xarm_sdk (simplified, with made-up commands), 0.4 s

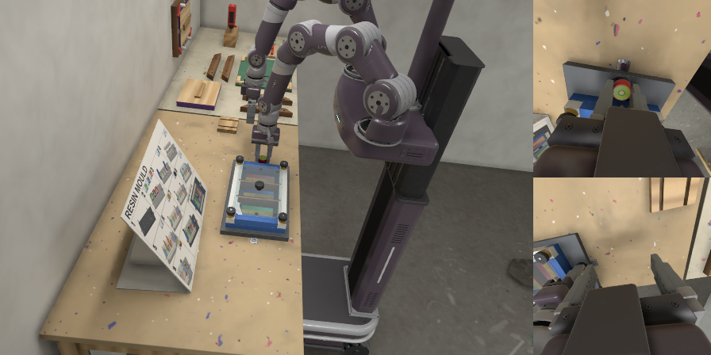R 419 -197 155, 0 0 -100, 0 -100 0, 94. L 359 -63 54, 0 0 -100, -100 0 0, 30. Base. Camera 376 1143 922, -3 -78 -62, -99 -5 11
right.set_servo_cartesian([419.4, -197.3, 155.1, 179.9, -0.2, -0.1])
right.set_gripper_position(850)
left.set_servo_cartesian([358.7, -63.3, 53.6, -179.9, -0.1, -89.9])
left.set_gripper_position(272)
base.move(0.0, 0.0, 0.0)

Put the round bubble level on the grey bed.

right.set_servo_cartesian([420.0, -195.3, 155.0, 179.9, -0.2, -0.1])
left.set_servo_cartesian([359.2, -61.3, 53.7, -180.0, -0.1, -89.9])
left.set_gripper_position(4)
